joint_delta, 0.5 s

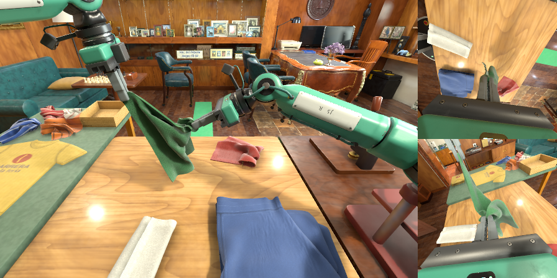R joints 92 33 -78 93 -60 49 -27, 632 33 1068, 8 86 -50, 99 -14 -7, 4. L joints 139 36 -121 84 132 -86 132, 612 213 1160, 8 -17 -98, 100 4 7, 3. Torso joints 510. Base. Head 0 32. Camera 145 0 1323, 85 0 -53, 0 -100 0

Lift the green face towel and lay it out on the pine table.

R455498526503514469428496 L506469495451500439462497 T499 B500500501
